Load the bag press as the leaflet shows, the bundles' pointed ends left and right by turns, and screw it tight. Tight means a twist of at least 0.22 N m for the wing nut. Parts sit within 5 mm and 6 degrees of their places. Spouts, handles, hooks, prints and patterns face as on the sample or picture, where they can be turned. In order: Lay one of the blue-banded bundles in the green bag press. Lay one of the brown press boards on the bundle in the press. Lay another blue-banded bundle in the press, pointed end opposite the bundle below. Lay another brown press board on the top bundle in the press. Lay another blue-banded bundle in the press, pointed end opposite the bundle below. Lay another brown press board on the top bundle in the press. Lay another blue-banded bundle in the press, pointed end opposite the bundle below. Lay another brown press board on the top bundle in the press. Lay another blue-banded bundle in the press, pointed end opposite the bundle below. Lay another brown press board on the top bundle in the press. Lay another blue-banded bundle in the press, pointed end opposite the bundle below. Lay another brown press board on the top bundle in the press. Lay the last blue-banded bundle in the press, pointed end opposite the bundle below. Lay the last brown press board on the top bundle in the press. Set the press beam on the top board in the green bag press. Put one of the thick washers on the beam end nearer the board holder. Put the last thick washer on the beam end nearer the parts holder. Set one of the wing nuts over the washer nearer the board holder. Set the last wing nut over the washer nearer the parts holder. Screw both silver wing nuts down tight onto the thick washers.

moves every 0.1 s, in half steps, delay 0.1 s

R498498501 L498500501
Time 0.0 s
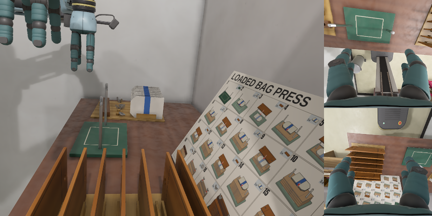C516 R453503342500600500475500597112t519434631i519566631m481566631r481434631e412432280 L447521418500600500525500403112t519566631i519434631m481434631r481566631e407482481

B502505495
B506517484
R497500503 B512532469
B516544458
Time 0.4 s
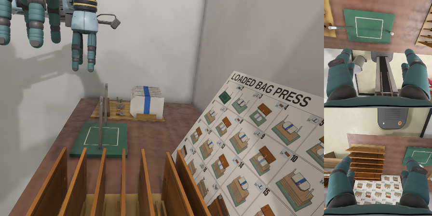C516 R452503343500600501479499598112t519434631i519566631m481566631r481434631e409431285 L450521419500600501521501402112t519566631i519434631m481434631r481566631e412482485

B518548454
L498500507 B516544458
B512533468
B506517483
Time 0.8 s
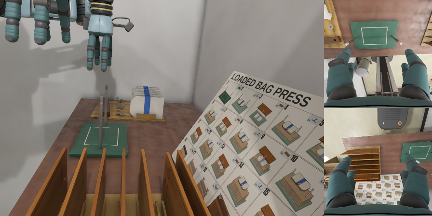C516 R451503355500600499491501600112t519434631i519566631m481566631r481434631e400432297 L457522430500600499509499400112t519566631i519434631m481434631r481566631e428482497

hold
hold
hold
hold
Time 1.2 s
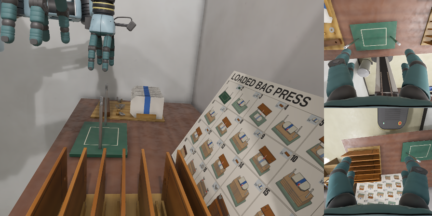C516 R450503351500600501492499600112t519434631i519566631m481566631r481434631e399432298 L457521427500600500508500400112t519566631i519434631m481434631r481566631e429481497

R501498510
hold
hold
hold
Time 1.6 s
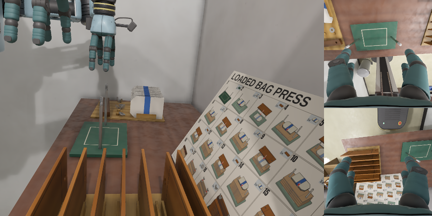C516 R451503353500600500492500600112t519434631i519566631m481566631r481434631e399432298 L458521428500600500508500400112t519566631i519434631m481434631r481566631e429482497

hold
hold
hold
hold
